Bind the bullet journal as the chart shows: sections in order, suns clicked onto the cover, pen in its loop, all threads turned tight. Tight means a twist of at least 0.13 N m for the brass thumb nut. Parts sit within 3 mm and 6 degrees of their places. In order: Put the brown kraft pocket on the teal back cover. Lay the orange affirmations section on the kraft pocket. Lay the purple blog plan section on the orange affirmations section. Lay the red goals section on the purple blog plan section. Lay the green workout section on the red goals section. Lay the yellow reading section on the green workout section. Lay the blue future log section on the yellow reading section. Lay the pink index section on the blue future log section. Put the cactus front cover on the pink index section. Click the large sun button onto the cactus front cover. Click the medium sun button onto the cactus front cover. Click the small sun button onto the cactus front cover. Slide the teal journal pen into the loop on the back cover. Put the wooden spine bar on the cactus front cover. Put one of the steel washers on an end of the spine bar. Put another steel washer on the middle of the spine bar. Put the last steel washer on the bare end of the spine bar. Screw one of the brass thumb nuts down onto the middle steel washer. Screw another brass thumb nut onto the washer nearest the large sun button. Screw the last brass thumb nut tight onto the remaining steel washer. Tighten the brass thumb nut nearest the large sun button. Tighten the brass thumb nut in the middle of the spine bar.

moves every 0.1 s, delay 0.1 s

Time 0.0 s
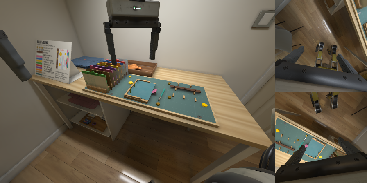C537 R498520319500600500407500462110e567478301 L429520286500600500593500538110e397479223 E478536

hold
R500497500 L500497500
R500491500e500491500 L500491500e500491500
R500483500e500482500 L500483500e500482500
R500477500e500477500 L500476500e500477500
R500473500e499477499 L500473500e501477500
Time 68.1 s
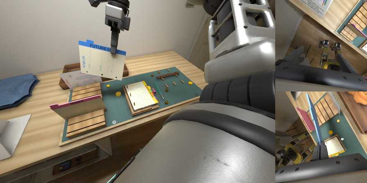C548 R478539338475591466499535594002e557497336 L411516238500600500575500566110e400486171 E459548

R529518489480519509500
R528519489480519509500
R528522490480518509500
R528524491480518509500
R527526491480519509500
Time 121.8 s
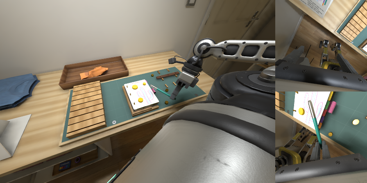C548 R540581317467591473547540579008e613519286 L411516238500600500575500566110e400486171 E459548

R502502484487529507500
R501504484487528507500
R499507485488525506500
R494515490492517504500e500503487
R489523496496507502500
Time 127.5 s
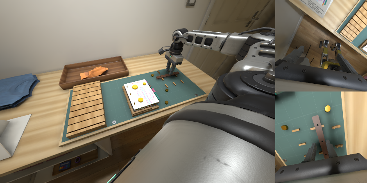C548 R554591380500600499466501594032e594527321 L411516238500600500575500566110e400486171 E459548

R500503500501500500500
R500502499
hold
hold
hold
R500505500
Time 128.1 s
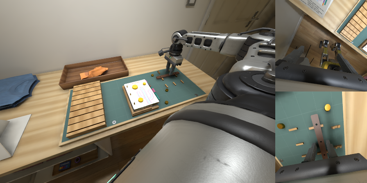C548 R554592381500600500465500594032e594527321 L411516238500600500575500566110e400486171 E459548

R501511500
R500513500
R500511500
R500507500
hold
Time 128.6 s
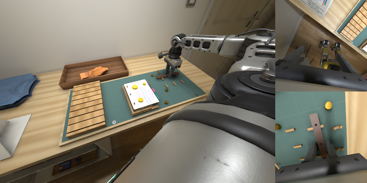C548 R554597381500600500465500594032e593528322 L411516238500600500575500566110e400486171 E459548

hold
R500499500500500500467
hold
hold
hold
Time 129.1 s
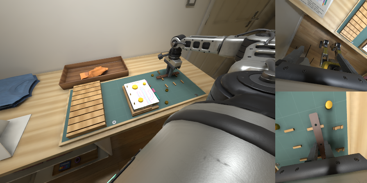C548 R554597381500600500465500594021e593528322 L411516238500600500575500566110e400486171 E459548

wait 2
R499484500
R496469497500503500500
R483467485500512500500
R468474473500523500500
R458482466500529500500
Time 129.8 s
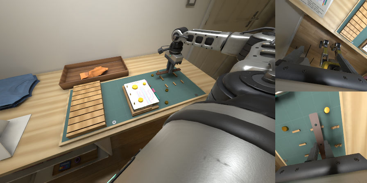C548 R551587378500600500473500596021e594527321 L411516238500600500575500566110e400486171 E459548

R455487463499532500500
R454491461499533501500
R453493461499534501500
R453495461499534500500
R453497462499534500500e476498520 Le500500500
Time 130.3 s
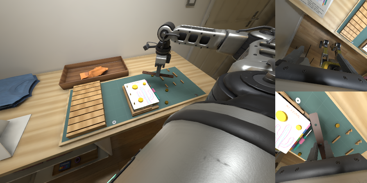C548 R527580358500600501530499595021e591527324 L411516238500600500575500566110e400486171 E459548

R453499461500534500500
R453499462500534500500
R454500461499533500500
R456501463500532501500
R465508471500526501500
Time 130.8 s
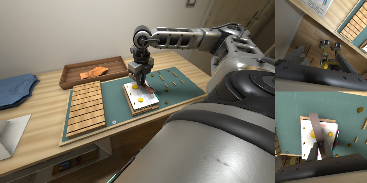C548 R502579338501600500580499560021e574527336 L411516238500600500575500566110e400486171 E459548

R477514480500518501500
R489512490499509500500
R496506497
R499503500500501500500
hold
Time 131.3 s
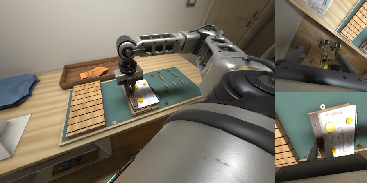C548 R491584328500600500593500536021e562529341 L411516238500600500575500566110e400486171 E459548

R501501500
hold
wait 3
R500503500e499498500
R500506500e498499500
R500507500500500499500e499499501
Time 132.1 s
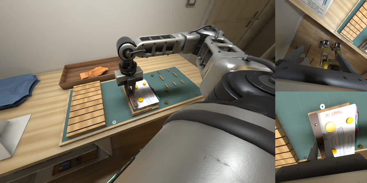C548 R491585328501600500594499535021e562529341 L411517238500600500575500566110e400486171 E459548

R500507500e498503500
R500507500e499504500
R500508500e500503500
R500505500e500502500
Re500500500
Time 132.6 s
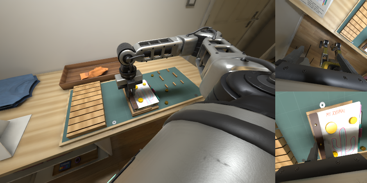C548 R491589328501600500594499535021e561530341 L411517238500600500575500566110e399486171 E459548

hold
hold
R500501500500500500511
hold
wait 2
R500493502
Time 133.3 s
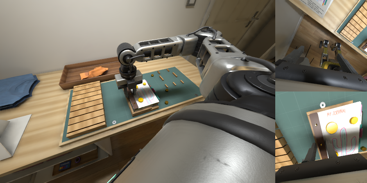C548 R491589328501600501594499535031e561530341 L411517238500600500575500566110e400486171 E459548

R500477505
R499472520
R496482542
R495494557
R495500561500500501500
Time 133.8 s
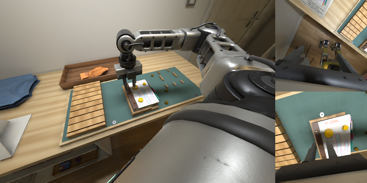C548 R491581334501600501594499535032e562527341 L411517238500600500575500566110e400486171 E459548

R496510549
R497523529
R499531512e496507501
R499532503e499507500
R499525501
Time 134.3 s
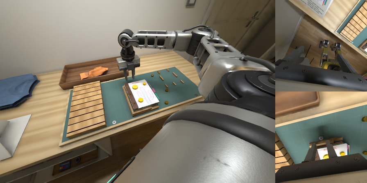C548 R489588358501600500594500535032e559530341 L411516238500600500575500566110e400486171 E459548

R500514500
R500506500
hold
R500501500
hold
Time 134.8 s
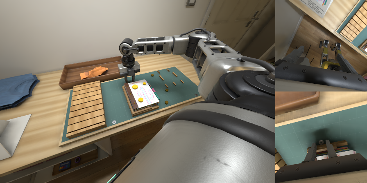C548 R488595358500600500594500535032e558532342 L411516238500600500575500566110e400486171 E459548

hold
hold
R500509500500501500500
R500517499
R500514499
hold
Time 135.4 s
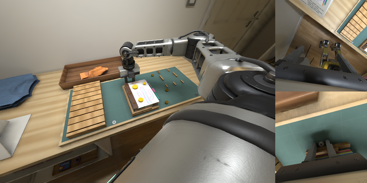C548 R488600358500600500594500534031e558533342 L411516238500600500575500566110e400486171 E459548

hold
R500502500500500500468
hold
hold
hold
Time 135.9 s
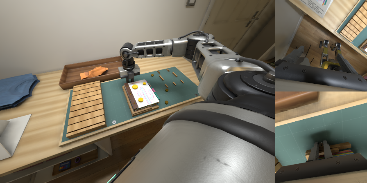C548 R488600358500600500594500534016e558533342 L411516238500600500575500566110e400486171 E459548

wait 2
R500487500
R500471500
R500458500
R499456496
R496466479
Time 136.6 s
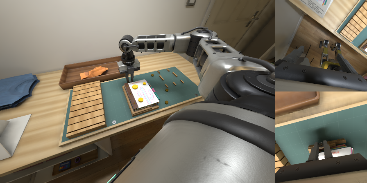C548 R488589358500600501594500534016e559530342 L411516238500600500575500566110e400486171 E459548

R493481464
R493500465
R495514475e496501501
R497516488
R499509497
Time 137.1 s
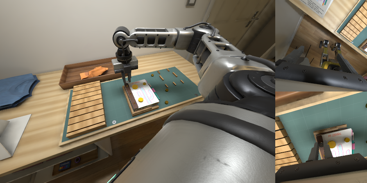C548 R486582344500600501594499534016e558528342 L411516238500600500575500566110e400486171 E459548

hold
R500502500
hold
hold
hold
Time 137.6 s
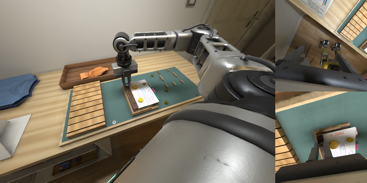C548 R485585343500600501594500534016e557528342 L411517238500600500575500566110e400486171 E459548

hold
hold
R500502500
R500505500
R500506500
R500506500
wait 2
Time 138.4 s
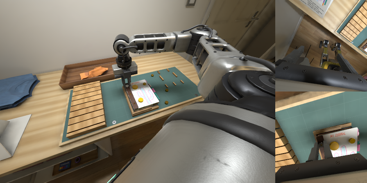C548 R485587343500600500594500534016e557529342 L411517238500600500575500566110e400486171 E459548

hold
R500500500499500500510
R500500500499500500507
hold
hold
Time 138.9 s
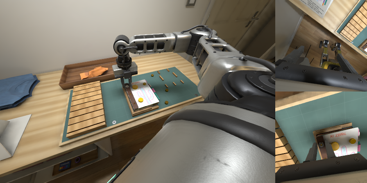C548 R485588343500600500594500534026e557529342 L411517238500600500575500566110e400486171 E459548

R504492500
R509478499
R524475498
R545486497
R560496497500500500503
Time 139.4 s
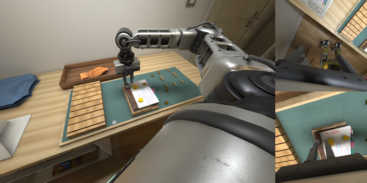C548 R490581343500600500594500534023e563527341 L411517238500600500575500566110e400486171 E459548

R564500496
R564500496
R564500496
R564501496
R564501496e543500446
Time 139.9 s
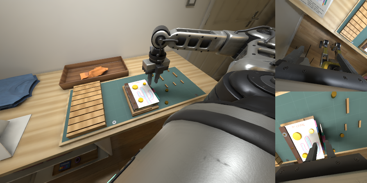C548 R524580341500600500594500534026e593527322 L411517238500600500575500566110e400486171 E459548

R564500496e536502443
R564500496e530502441
R564500496500500500503e523501442
R564500496e516502444
R563501496500500499500e510502451
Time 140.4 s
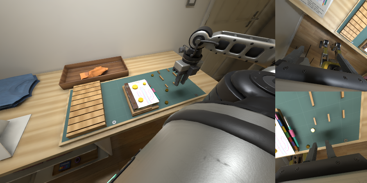C548 R555580339499600500594501534027e612527290 L411516238500600500575500566110e400486171 E459548

R561503496e505501460
R549511497
R528522498
R511530500
R503531501e500504500
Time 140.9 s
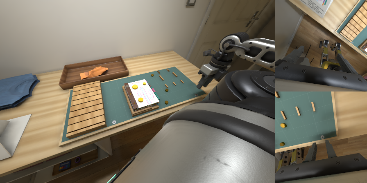C548 R585585337500600500594501534029e615527271 L411516238500600500575500566110e399486171 E459548

R501524500e500505501
R499513500e500503501
R499505500
R499502500
R500501500
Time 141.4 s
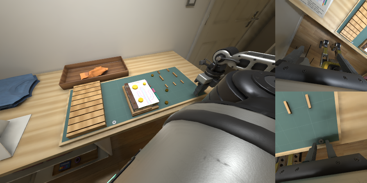C548 R586595337500600500594500534029e615529272 L411516238500600500575500566110e400486171 E459548

hold
hold
R500509500
R500517500
R501513500
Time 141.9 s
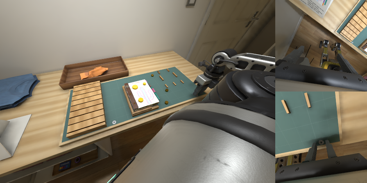C548 R586598337500600500594500534029e615529272 L411516238500600500575500566110e400486171 E459548

hold
hold
R501502500500500500470
hold
R500502500
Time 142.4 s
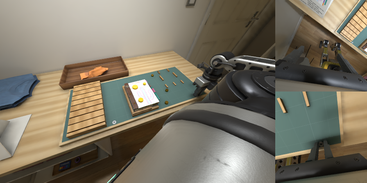C548 R586600337500600500594500535016e615529273 L411517238500600500575500566110e400486171 E459548

hold
hold
hold
R500484500e500500497
R500465500e500498495
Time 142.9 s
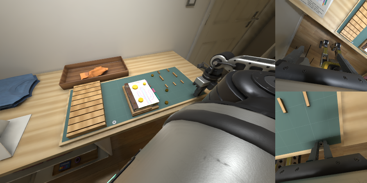C548 R586599337500600500594500535016e615529273 L411517238500600500575500566110e400486171 E459548

R495452499e501494496
R486452498e501493502
R466468497e500496515
R445486496e498498530
R434497494e495499541
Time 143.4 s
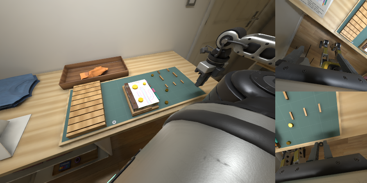C548 R576579336500600500594500534016e615527274 L411516238500600500575500566110e400486171 E459548

R432500493e490499549
R432500493e484500556
R432500493
R433500494
R433500494
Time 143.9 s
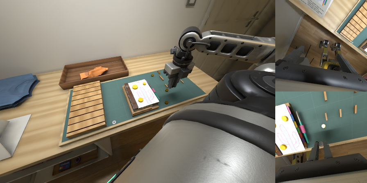C548 R540579333501600500594499535016e608527301 L411516238500600500575500566110e400486171 E459548

R433500494
R433500494
R433500494
R435501494e435499539 Le500500500
R449509495
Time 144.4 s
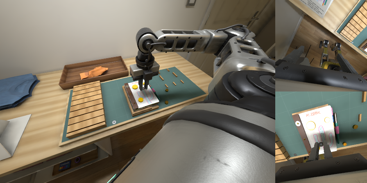C548 R504579329501600500594499535016e579527333 L411516238500600500575500566110e400486171 E459548

R466517497
R483516499
R495508500
R500503501
hold
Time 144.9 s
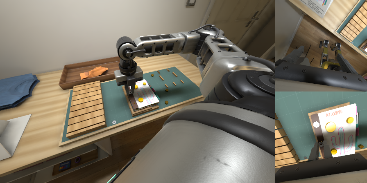C548 R491585328500600500594500535016e562529341 L411516238500600500575500566110e400486171 E459548

hold
R500501500
hold
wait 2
R501502500
R501505500
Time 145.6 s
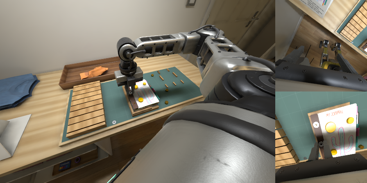C548 R491585328500600500594500535016e562529341 L411516238500600500575500566110e400486171 E459548

R500507500
R499506500
R500504500
hold
hold
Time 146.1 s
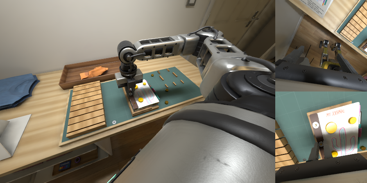C548 R491588328500600500594500535016e562530341 L411516238500600500575500566110e400486171 E459548

R501501500500500500510
R501501500500500500508
hold
hold
R499492499500499500500
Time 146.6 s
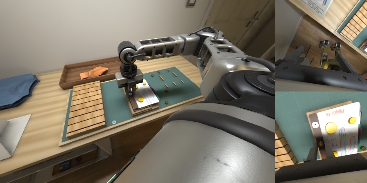C548 R491588328500600500594500535024e562530340 L411516238500600500575500566110e400486171 E459548

R497478496500497500500
R491475484500490500500
R482485466500480499503
R474495454500472500505
R472499450500469500500e448497507
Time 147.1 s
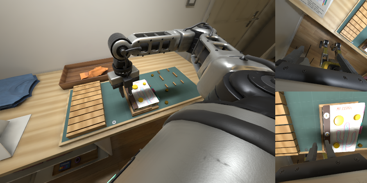C548 R486580318500600500584499554029e556528342 L411516238500600500575500566110e400486171 E459548

R473503451500470500500e446498503
R475506454500472500500e448501499
R482514466499479500500
R491523483499489500500
R498529495
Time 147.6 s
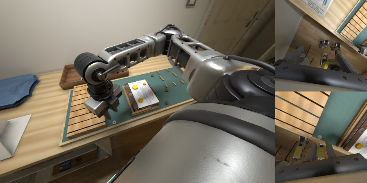C548 R474584296501600501550499587029e529529343 L411517238500600500575500566110e400486171 E459548

R500528500
R500522500
R500512500
R500505500
R500502501
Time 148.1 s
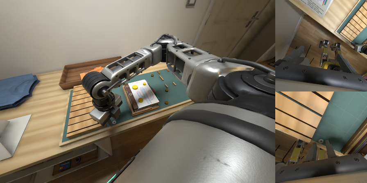C548 R474595295500600500549500587029e528536342 L411517238500600500575500566110e400486171 E459548

hold
hold
hold
R500509500
R500517500
R500513500
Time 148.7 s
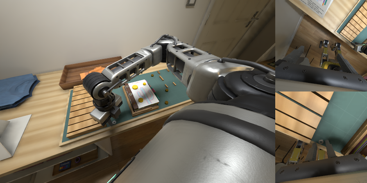C548 R473597296500600500549500587029e528537342 L411517238500600500575500566110e399486171 E459548

hold
hold
R499502501500500500471
hold
R500502500
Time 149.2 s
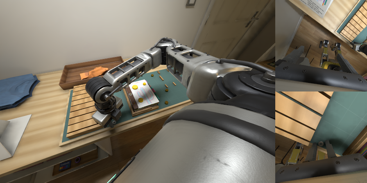C548 R473600296500600500549500587023e528538342 L411517238500600500575500566110e399486171 E459548

hold
hold
hold
R500484500
R501465500500501500500
R503451502500503500500
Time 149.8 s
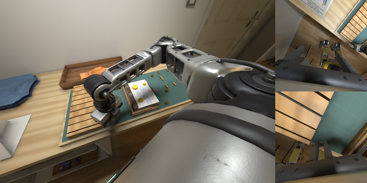C548 R473595296500600500549500587016e528537342 L411517238500600500575500566110e400486171 E459548

R508451506500506500500e509471503
R521468517500518500500
R535488527500530499500
R542498532500535499500
R540502531500534500500
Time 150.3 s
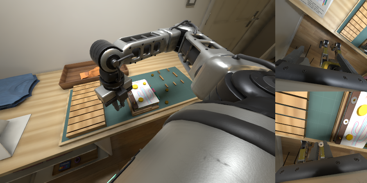C548 R484578304500600500575500566016e541526344 L411516238500600500575500566110e400486171 E459548

R532510524500527500500
R522518516500519499500
R511515508500510499500
R503508503
R500504501
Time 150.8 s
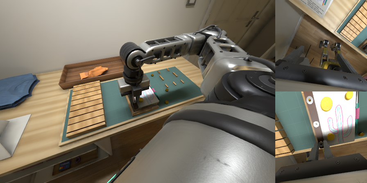C548 R497584314500600500594500535016e564529340 L411516238500600500575500566110e400486171 E459548

hold
hold
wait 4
R500503499
R499505499
R499506500
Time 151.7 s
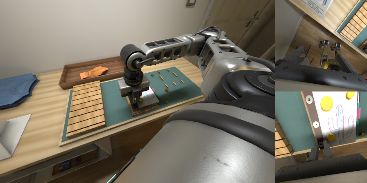C548 R497585314500600500594500535016e564529340 L411516238500600500575500566110e400486171 E459548

R500506500
hold
hold
hold
R500500500500500500510
